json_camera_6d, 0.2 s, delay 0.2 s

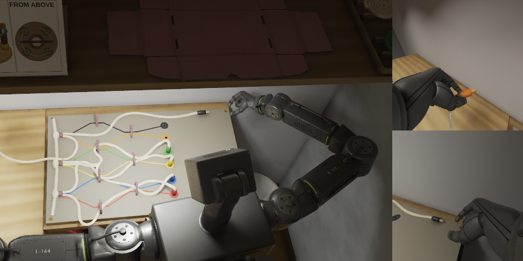R 123 -77 1655, -68 48 56, -15 -83 53, 14, tips 13 21 105, 12 58 106, 5 37 62, -8 34 55, -18 33 50. L -618 -34 1359, 12 -6 99, 93 36 -9, 5, tips 14 -28 105, 14 -51 106, 6 -38 52, -8 -36 47, -18 -35 43. Base. Camera 1385, 14 -55 -82
{"right": {"position": [0.123, -0.077, 1.655], "rotation": [-0.721, -0.279, -0.635, -0.148, -0.832, 0.534], "gripper": 0.014, "thumb": [0.013, 0.021, 0.105], "index": [0.012, 0.058, 0.106], "middle": [0.005, 0.037, 0.062], "ring": [-0.008, 0.034, 0.055], "little": [-0.018, 0.033, 0.050]}, "left": {"position": [-0.618, -0.034, 1.359], "rotation": [0.352, -0.930, -0.103, 0.928, 0.362, -0.092], "gripper": 0.005, "thumb": [0.014, -0.028, 0.105], "index": [0.014, -0.051, 0.106], "middle": [0.006, -0.038, 0.052], "ring": [-0.008, -0.036, 0.047], "little": [-0.018, -0.035, 0.043]}, "base": [0.000, 0.000, 0.000]}

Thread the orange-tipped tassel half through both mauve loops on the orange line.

{"right": {"position": [0.039, -0.043, 1.607], "rotation": [-0.720, -0.279, -0.636, -0.149, -0.832, 0.534], "gripper": 0.013, "thumb": [0.013, 0.021, 0.105], "index": [0.012, 0.057, 0.105], "middle": [0.005, 0.037, 0.063], "ring": [-0.008, 0.034, 0.055], "little": [-0.018, 0.033, 0.050]}, "left": {"position": [-0.625, 0.023, 1.446], "rotation": [0.419, -0.908, -0.025, 0.899, 0.419, -0.126], "gripper": 0.000, "thumb": [0.015, -0.038, 0.102], "index": [0.015, -0.041, 0.102], "middle": [0.006, -0.038, 0.052], "ring": [-0.008, -0.037, 0.047], "little": [-0.018, -0.035, 0.043]}, "base": [0.000, 0.000, 0.000]}
